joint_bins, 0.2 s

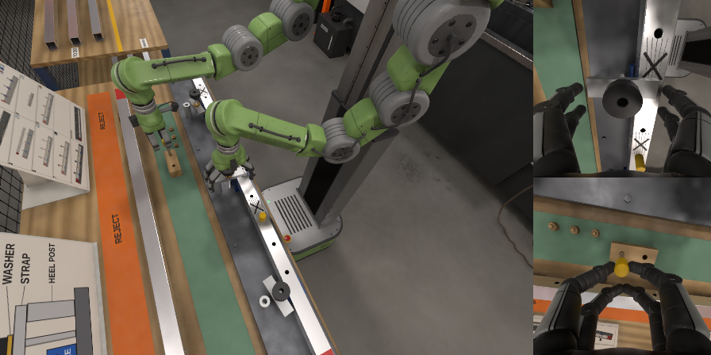R joints -7 20 37 39 40 -118 -54, 605 -136 89, 0 0 -100, -18 98 0, 14, tips 19 -15 146, 18 15 146, -18 6 146, -18 -4 146. L joints -19 -6 27 91 121 147 140, 435 75 84, 0 0 -100, -100 0 0, 112, tips 18 64 147, 18 -64 147, -18 -64 147, -18 64 147. Torso joints 843. Base. Camera 560 504 752, -29 -48 -83, -91 41 8

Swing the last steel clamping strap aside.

128 129 125 127 126 132 126 0 128 128 128 128 128 128 128 128 128 128 128 128 128 128 128 128 128 128 128 227 128 128 128 128 128 128 128 128 128 128 128 128 128 128 128 128
